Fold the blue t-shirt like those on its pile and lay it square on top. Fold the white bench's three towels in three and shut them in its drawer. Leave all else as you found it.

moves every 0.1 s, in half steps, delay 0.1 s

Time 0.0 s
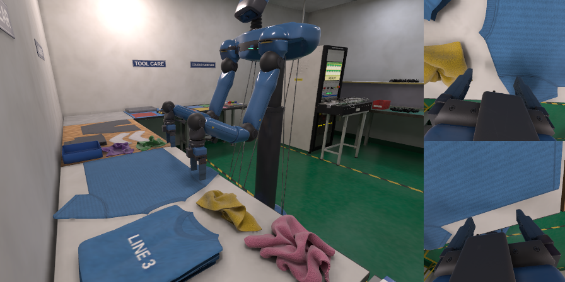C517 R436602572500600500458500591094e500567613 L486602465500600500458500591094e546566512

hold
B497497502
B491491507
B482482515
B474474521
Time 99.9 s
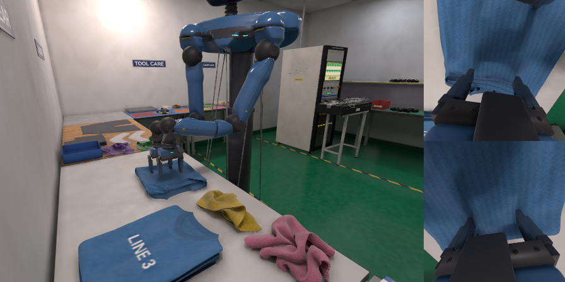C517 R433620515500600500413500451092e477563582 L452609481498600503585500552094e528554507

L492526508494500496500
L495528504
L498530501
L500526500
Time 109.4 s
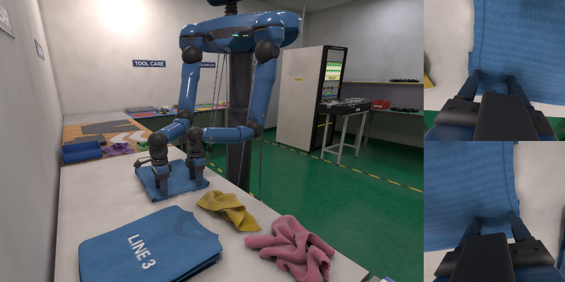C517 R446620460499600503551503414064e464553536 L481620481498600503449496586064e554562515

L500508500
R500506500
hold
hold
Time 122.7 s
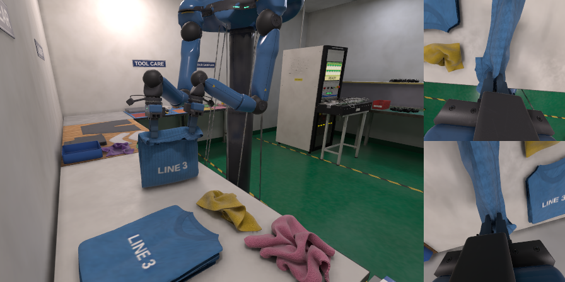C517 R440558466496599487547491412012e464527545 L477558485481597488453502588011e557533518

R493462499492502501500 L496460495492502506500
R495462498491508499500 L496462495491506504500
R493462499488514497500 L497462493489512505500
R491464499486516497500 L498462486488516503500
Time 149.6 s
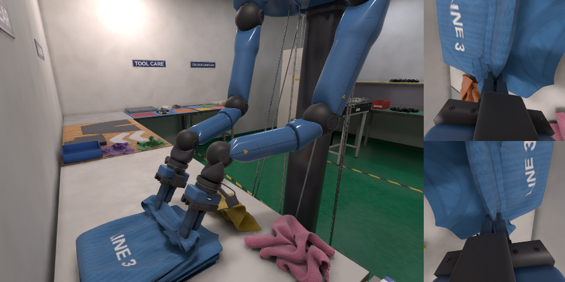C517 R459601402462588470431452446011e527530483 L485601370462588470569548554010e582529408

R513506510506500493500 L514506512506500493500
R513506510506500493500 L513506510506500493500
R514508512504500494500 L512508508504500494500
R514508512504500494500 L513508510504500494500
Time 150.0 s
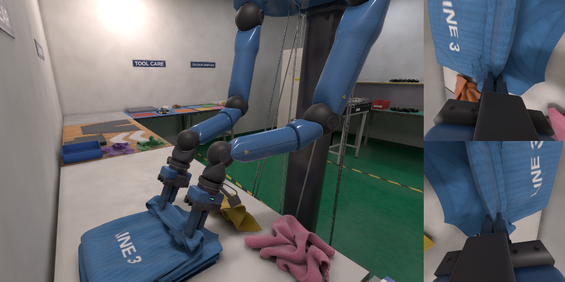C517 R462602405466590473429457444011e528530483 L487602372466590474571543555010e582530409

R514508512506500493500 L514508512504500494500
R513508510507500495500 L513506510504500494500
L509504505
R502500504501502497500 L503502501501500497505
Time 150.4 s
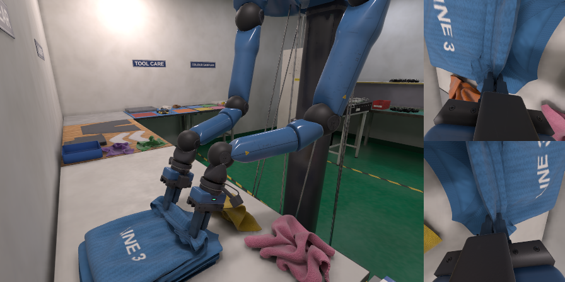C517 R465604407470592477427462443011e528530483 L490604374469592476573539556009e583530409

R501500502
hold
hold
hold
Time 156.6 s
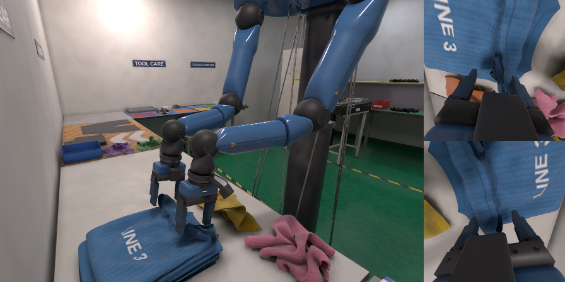C517 R463597405485598489422482440075e520527474 L488596373485598489578519560075e572526404

R494484496 L493484494
hold
hold
hold
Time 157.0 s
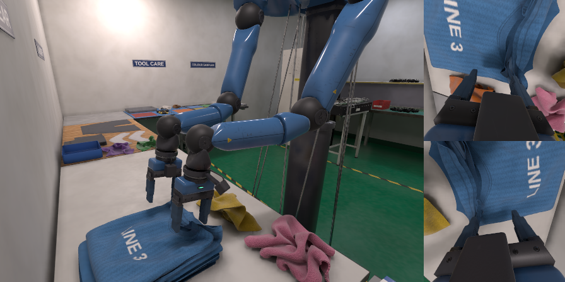C517 R461593404487599489422483440075e518526473 L487593371486598489578518560075e570525403

hold
hold
hold
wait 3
R500498500e500510500 Le500508500
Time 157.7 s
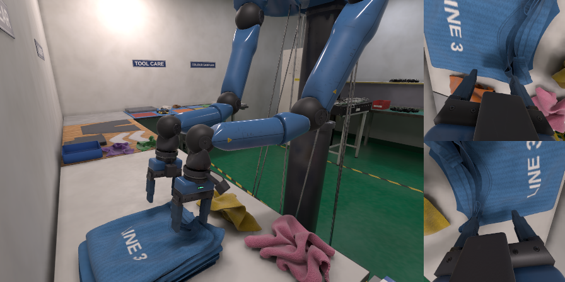C517 R461593404487599489422483440075e518526473 L487593371486598489578518560075e570525403

Re501518502 Le500516500
Re501522502 L501498502e501522502
Re501526502 Le503526501
R500498500e501530502 L500498500e500530500
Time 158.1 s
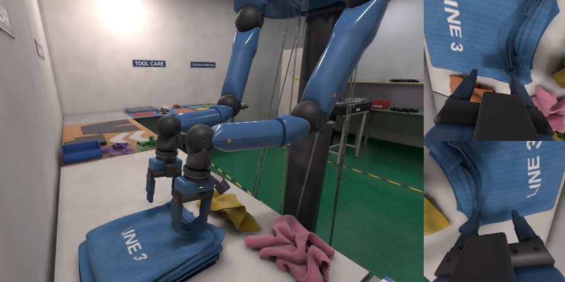C517 R461593404487598489422483440075e518529473 L487593371486598489578518560075e570528403

Re500534500 Le498532501
Re500536500 Le498536501
Re500538500 Le497538499
Re499538498 Le497538499
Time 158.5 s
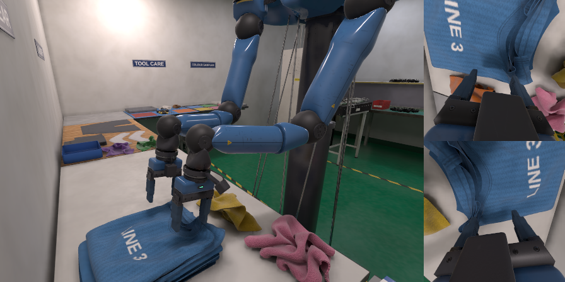C517 R461593404487598489422483440075e519536473 L487593371486598489578518560075e571535403

Re498538496 Le496538500
Re498538496 Le495538498
Re498538496 Le493536499
Re496536495 Le493536499
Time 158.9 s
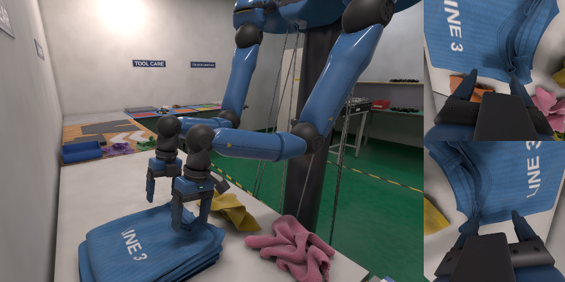C517 R461593404487598489422483440075e518545473 L487593371486598489578518560075e570544403

Re496536495 Le492536497
Re495536493 Le490536498
Re495534493 L500500500e490534498
Re496528495 Le492528497
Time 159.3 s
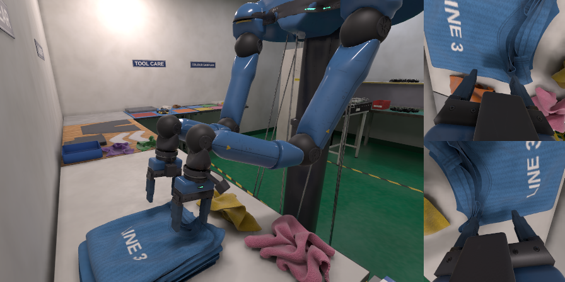C517 R461593404487598489422483440075e517553471 L487593371486598489578518560075e569552403

R500500500e498522494 Le493520499
Re498516496 Le495516498
R500502500 L500502500
Re499508498 Le496508500
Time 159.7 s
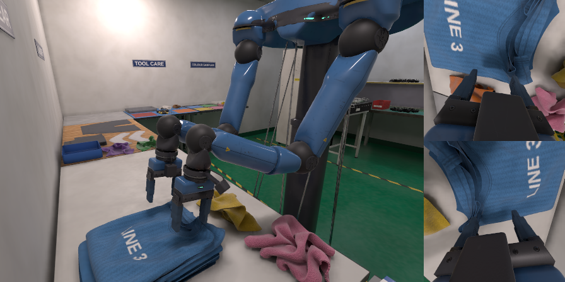C517 R461593404487598489422483440075e516558470 L487593371486598489578518560075e568557402

hold
hold
hold
hold
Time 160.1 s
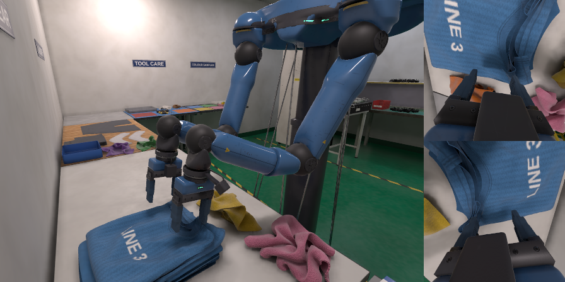C517 R461593404487599489422483440075e516559470 L486593371486598489578518560075e567558402

R486500487503500497488 L486500488503500497488
R470500476505500496475 L470500476506500493476
R463500470506500493500 L463502470505498491500
R464502472506500493463 L466504471505500491464
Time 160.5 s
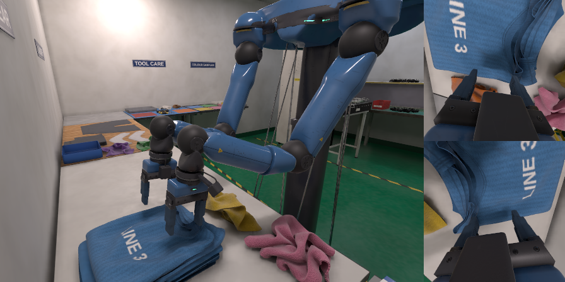C517 R457593401489599492422486439075e513557466 L482593368489599492578514561072e563556400

R468502477506500493500 L470502476506500493500
R474502480506500493472 L474500480506500493476
R480500483504500494500 L478500483504500494500
R482500484504500494488 L481502486504500494488
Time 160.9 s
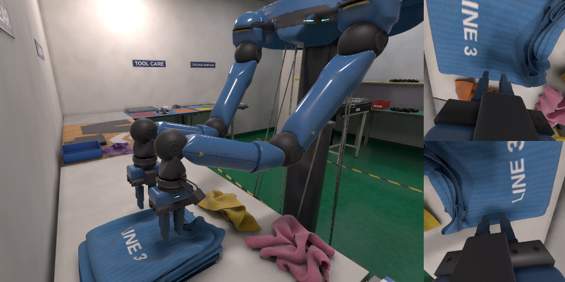C517 R450594395495600496421494439026e505549458 L475594363495600496579506561027e553548394

R486504488506500493500 L487504490506500493500
R492506492506500493500 L492504492506500493500
R497508497504500494500 L496508495504500494500
R500512500505500496500 L499514498505500496500
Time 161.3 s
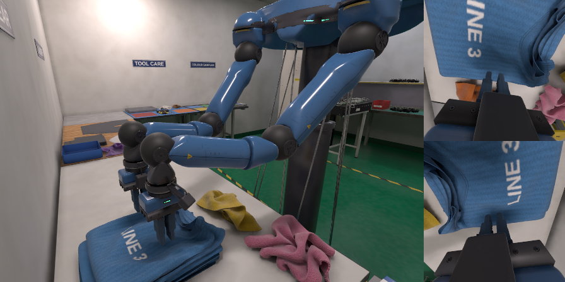C517 R447595393500600500421500439014e500543453 L473595361501600500579499561015e547542391

R501522502505500496500 L501522502505500496500
R500528500502500495500 L501528502504500494500
R500530500502500495500 L499528498504500494500
R498528501505500496500 L499528498505500496500
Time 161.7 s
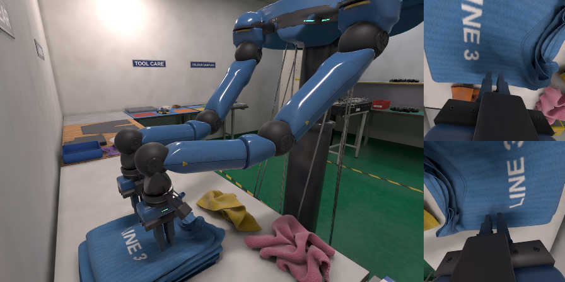C517 R448600393504600503421505439014e498541452 L473600361505600504579494561015e544538389

R497522499505500496500 L498522501503500497500
R500514500504500494500 L501514502502500495500
R505506502504500494500 L503506503504500494500
R509500507503500497500 L509502505505500496500
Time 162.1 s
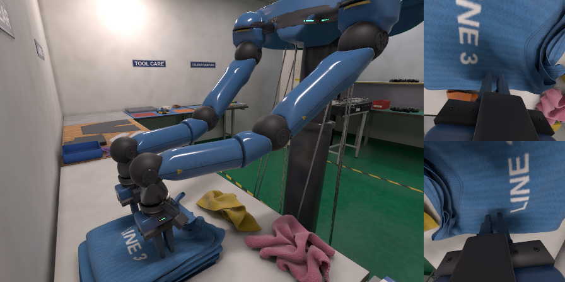C517 R447605393509599507422511439014e495536449 L473605361509599506578489561015e540534388

R513498510503500497500 L513498510505500496500
R517498515504500494500 L519498514504500494500
R522500517504500494500 L520498517504500494500
R523500518505500496500 L524500520505500496500
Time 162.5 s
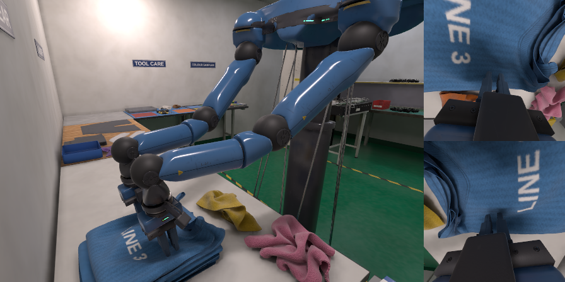C517 R450605395512599509422516439014e495537449 L476605363513599510578484561015e541534388

R523500518505500496500 L524500520505500496500
R523500518504500494500 L522500517504500494500
R522498517504500494500 L521498515
R520496516 L520496516501500497500
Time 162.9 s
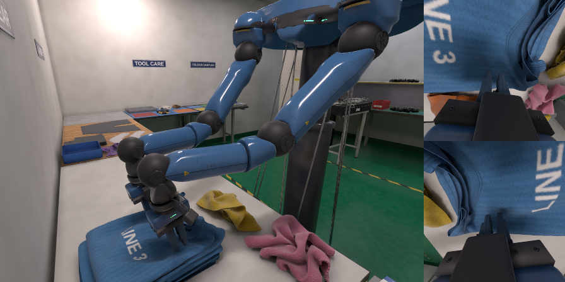C517 R456605399516598512423520440014e498541452 L481605367517598513577479560015e544538390

R520494516501500497500 L520494516503500497500
R520492517503500497500 L520492517
R520492516 L520492516501500497500
R519492514502500499500 L520492516501500497500
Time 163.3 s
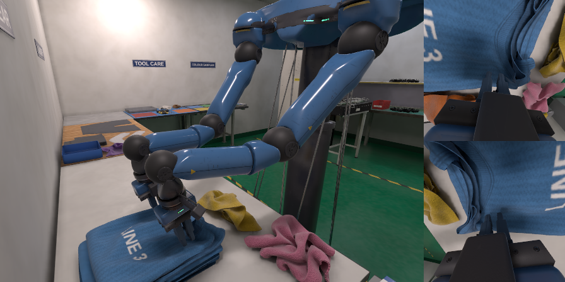C517 R460603403518597514423523440014e501545455 L485603370518597514577477560015e548543392

R510494509
R503498503 L503498503502500499500
hold
R500500500 L500500500
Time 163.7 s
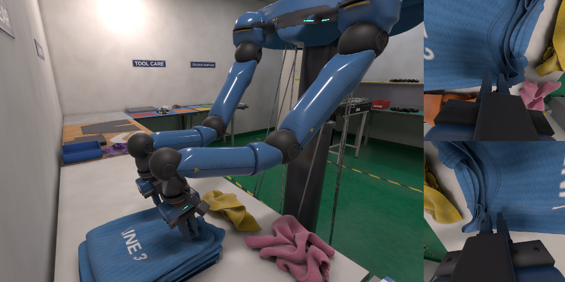C517 R462603404518597515423523440014e503547457 L487602372519597515576476560015e550545393

hold
R501498502 L503500501
R509502507498500501500 L509502507499500503500
R519504514497500503500 L517504515497500503500
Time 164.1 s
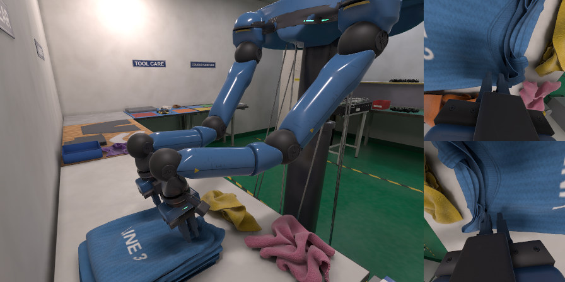C517 R462603405518597515423523440014e503547457 L488603372519597515577476560015e550545393

R522504517497500503500 L521504519495500504500
R520504517497500503500 L522504517495500504500
R520506517495500504500 L522504517497500503500
R522506517496500506500 L520506516497500503500
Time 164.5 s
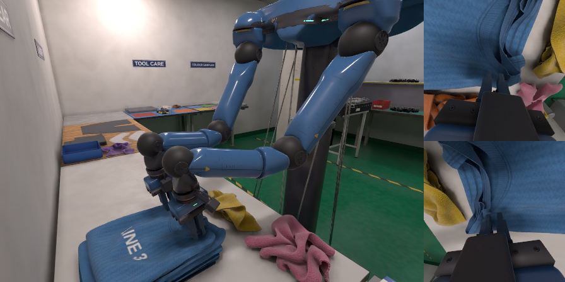C517 R467604408515598512423520440014e508552461 L492604376516598512577480560015e557551397

R522506517498500505500 L520506516497500503500
R520506516497500503500 L520506517498500505500
R520506516497500503500 L520506517496500506500
R520506517497500503500 L520508516495500504500
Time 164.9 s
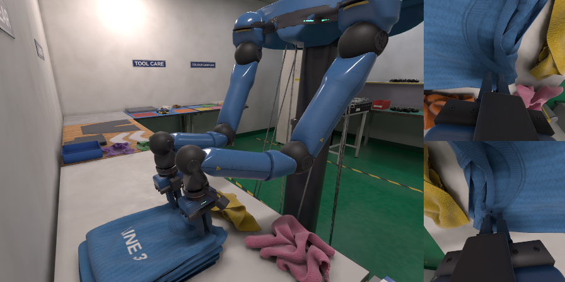C517 R471605412512599509422515439014e513557467 L497605379512599510578484561015e563556400

R520508517497500503500 L520508516497500503500
R520508516497500503500 L521508515497500503500
R520508516495500504500 L520508516497500503500
R520506516495500504500 L520506516497500503500
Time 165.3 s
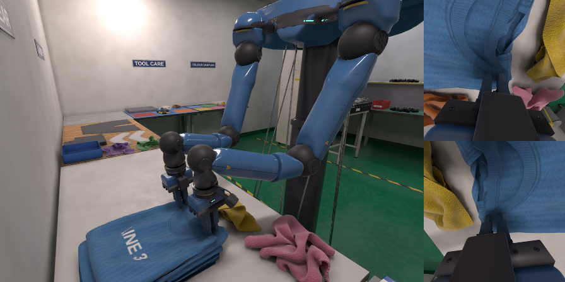C517 R476607415509599507421511439014e519561473 L501607383509599507578489561015e570560403

R520504516498500505500 L520504517497500503500
R520504516498500505500 L520504517496500506500
R522502517497500503500 L521502515
R522500517497500503500 L522500517497500503500
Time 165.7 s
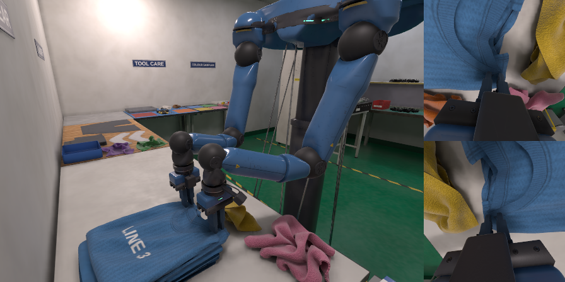C517 R480608419505600504421507439014e524564478 L506608386505600504579493561015e577563406

R517498515497500503500 L517498515497500503500
R514496512497500503507 L514496512497500503506
R507494506496500506500 L507494506495500504500
R503492501494500507513 L501492502494500507513
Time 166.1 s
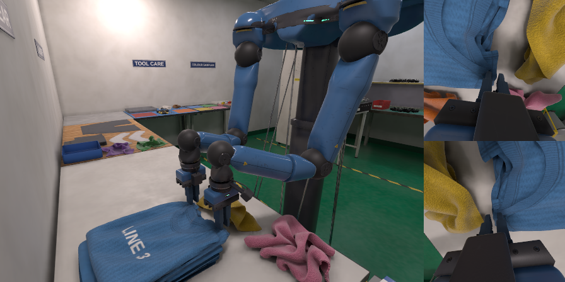C517 R484607422502600502421502439014e528566484 L509607389503600501579497562015e583565409

R500490500494500507500 L500488500495500509500
R499484498493500509513 L500484500493500509517
R499480498493500509500 L499480498492500508500
R498478501492500508506 L499478498492500508506
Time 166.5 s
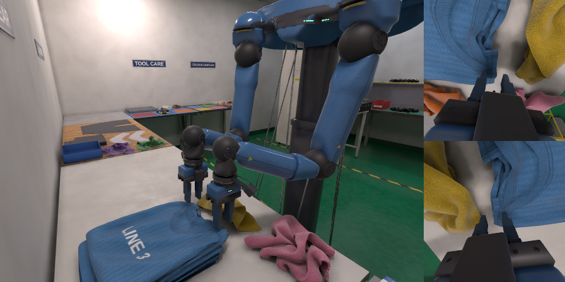C517 R484605421495600497421494439034e530566486 L509604389496600496579505561034e586566410

R497474499492500508500 L497474499493500509500
R497470497493500509507 L497470497493500509507
R496466495495500509500 L496468495494500507500
R493464494495500509506 L494464496494500507506
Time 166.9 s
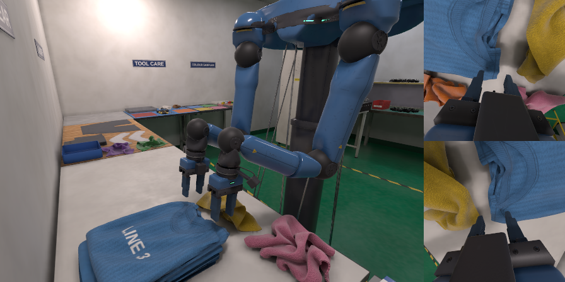C517 R483598421489599491422486439047e532567488 L509598388489599491578514561047e588566411

R492462492492500508500 L491460495493500509500
R491458493492500508507 L491458493493500509507
R489454494493500509500 L490456491492500508500
R490456491495500509500 L490456491494500507500
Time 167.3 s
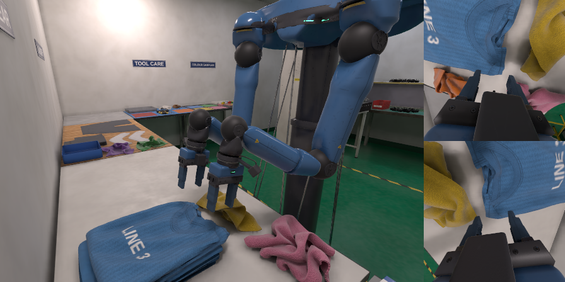C517 R481589420482597486423477440060e532567488 L507589387483598486577522560060e588566411

R493474494 L493472494
L497492497499500503500
R500500500
hold
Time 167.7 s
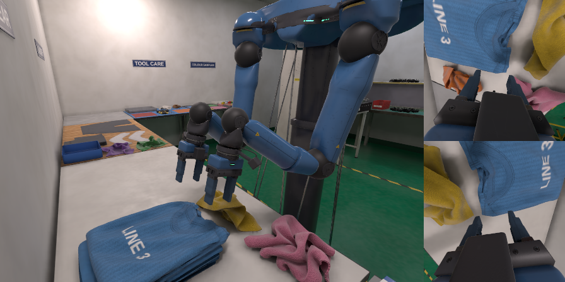C517 R480585419479597485424474441060e531566486 L505585386480597484576526560060e586566411

R502500504498498501500 L502500504499502498497
R509506527 L498500516501514497500
R515512550502498499497 L495500528500526496500
R516512558503496501500 L494502533500530496500
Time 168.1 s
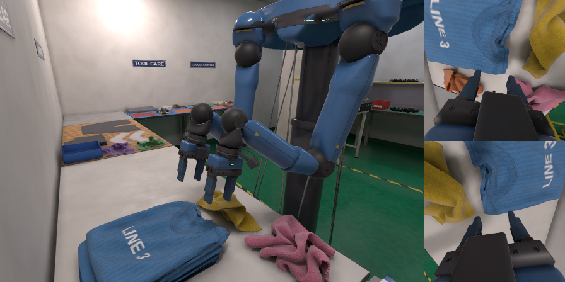C517 R481586422479597484424474440060e532567489 L505585388480597486581524554060e586566411

R519512559503494501495 L494504533502532495494
R518514558 L494506533502532495500
R516514554503496501500 L494506533499532494497
R517512551 L494508533499530494500
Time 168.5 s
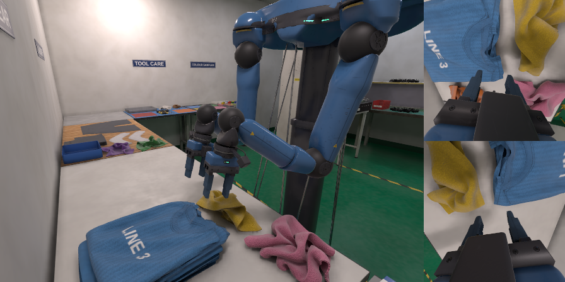C517 R485589435479597485427474437055e540568500 L504586396481598491592521532050e585566412

R515512550502496499497 L494508531502530495500
R514512548502496499500 L492508532502532495500
R516512548501496502500 L492510532500532496495
R517510545501496502500 L492510532500530496500
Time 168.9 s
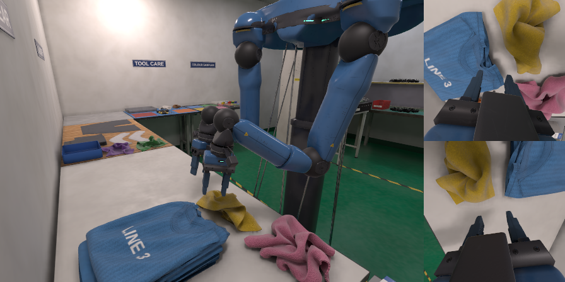C517 R489591446480597485429475434052e547567509 L502588403484599496598516509045e583565413

R516510543503496501496 L493510534502530495500
R515510541503496501500 L491512534500532496500
R515510539503496501500 L488514533498532496500
R513508536502496499500 L489518535498530494500
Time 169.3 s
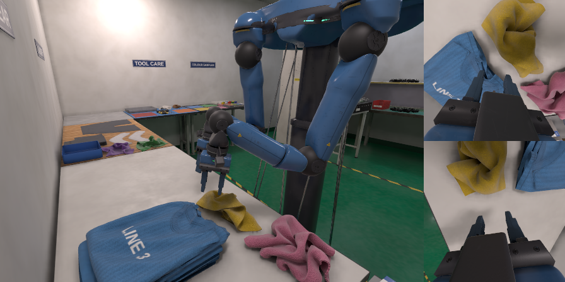C517 R493594456479597486431475432048e556565517 L500591410487599499598513485045e581565414

R512508534502496499497 L488520538499530494496
R513508531503496501500 L486524539500530496500
R514508529501496502500 L486526539498530496495
R514506527500496500500 L486526539498530496500
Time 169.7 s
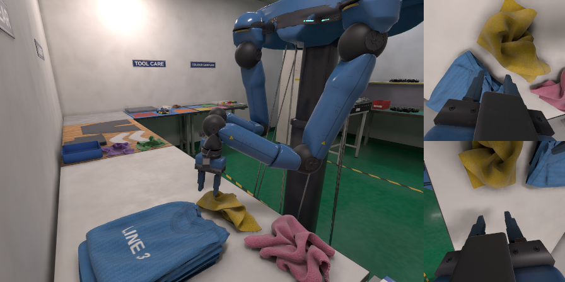C517 R496596463480597486433476429045e564563522 L497596419491600501592508462045e578564416

R514506527499496498500 L488526538498530496500
R511506526499496498500 L486528534498530494500
R510506524499494498496 L487530531498530494497
R512506523499494498500 L490528528498530496500
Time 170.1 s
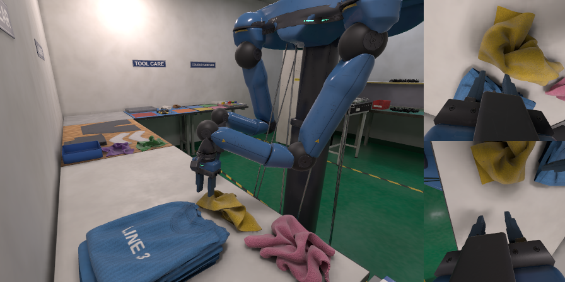C517 R498597469481597485436476427045e571560524 L494602427496600500581504441037e575562418

R512504523500496500495 L492528523500530496500
R511504521497496499500 L493526518500530496500
R510504519497496499500 L495524513498528496500
R510504518499496498500 L499524509499518498500
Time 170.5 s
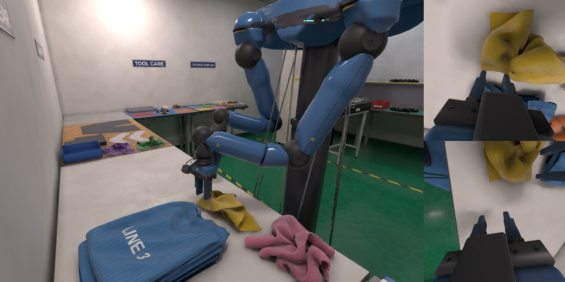C517 R501598474483597483438476425040e578557523 L493608432499600500565500424037e572561420

R511504515499496498497 L501522506
R508504514500496500500 L500522504
R506502508500496500500 L499522503
R504500505 L499522503
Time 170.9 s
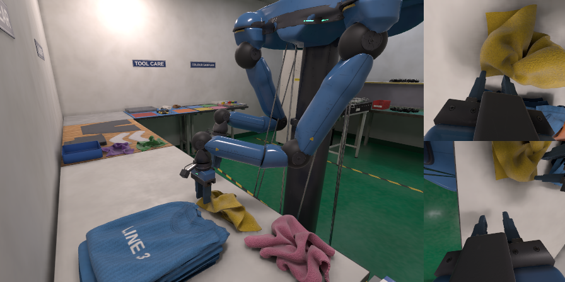C517 R503599477484597482441476423037e584554521 L493614433500600500561500421037e571561421

R501500502 L499520503
L501510502
L500502500500500500497
L500500500500500500509
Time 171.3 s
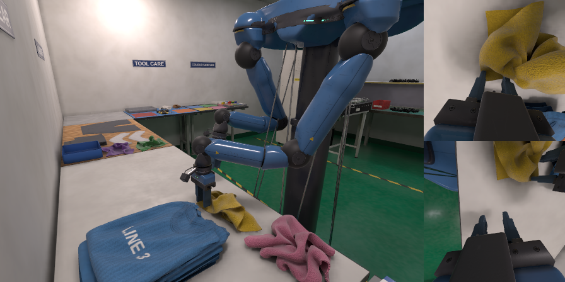C517 R503599478484597482441476423037e585554520 L492617434500600500561500421037e571561421

hold
hold
hold
hold
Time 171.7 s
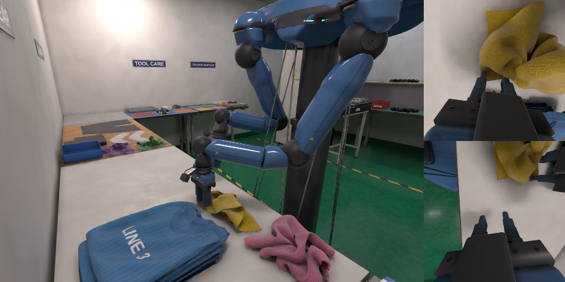C517 R503599478484597482441476423037e585554520 L492617434500600500561500421036e571561421

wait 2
L502504499
L503510501
L502512504
L502512504
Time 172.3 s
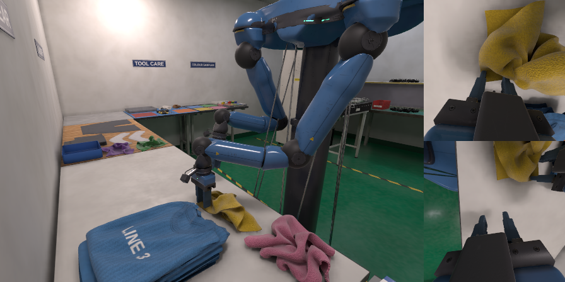C517 R503599478484597482441476423037e585554521 L493618434500600500561500421036e572561421

L501512502
L503512501
L503512503
L503514503
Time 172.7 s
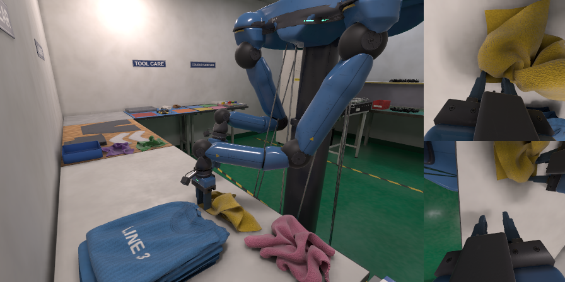C517 R503599478484597482441476423037e585554521 L493621434500600500561500421036e572561421

hold
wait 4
L503512501499500498494
hold
hold
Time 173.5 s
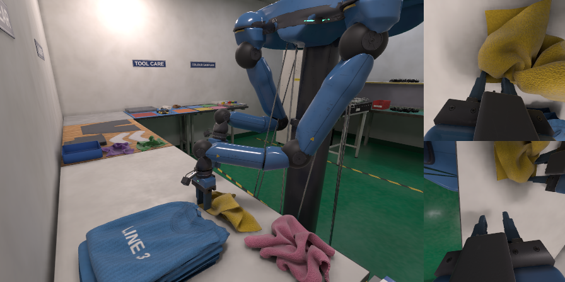C517 R503599478484597482441476423037e585554520 L493621434499600500561500421036e572561421

hold
L503512501499500498504
hold
L506512498499500498495
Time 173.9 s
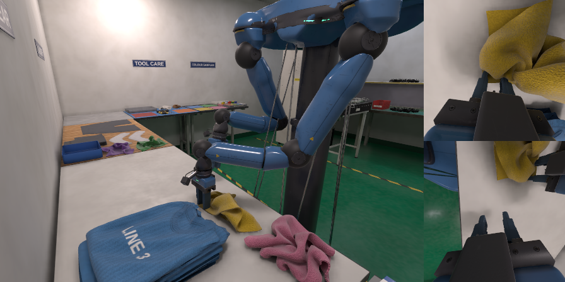C517 R503599478484597482441476423037e585554521 L493621435499600500561500421029e572561421

L507512497
L510512493499500498494
L509512492
L509512490497500499494
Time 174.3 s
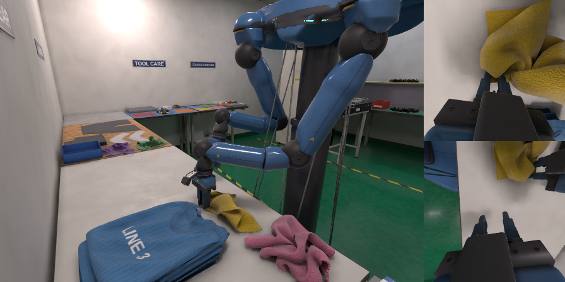C517 R503599478484597482441476423037e585554521 L493621434499600501561501421021e572561421

L509512490
L509514492499500498494
L509514492
L511514489498500496496
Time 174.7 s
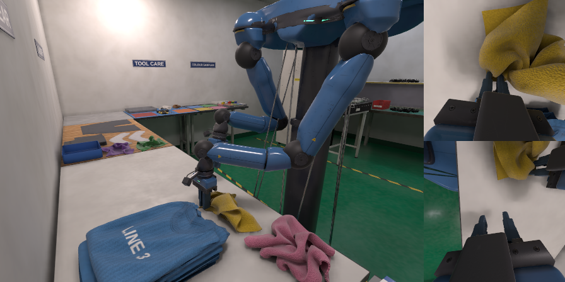C517 R503599478484597482441476423037e585554521 L494621433499600500561501421013e573562421

L512514488
L511514489499500498496
hold
hold
